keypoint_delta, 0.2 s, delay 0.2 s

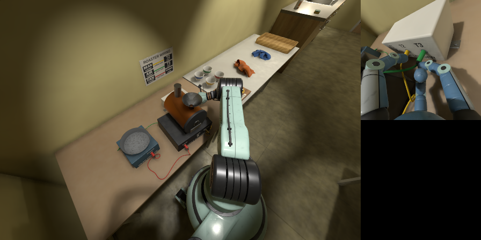R 65 728 701, -91 40 8, 40 83 38, 25, tips 0 -39 143, 2 0 141, 18 -10 95. Base. Camera 772, 0 82 58, 100 0 0

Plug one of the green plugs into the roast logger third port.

R513487511497494498501503502t500500500i497490497m500500500 B500500500
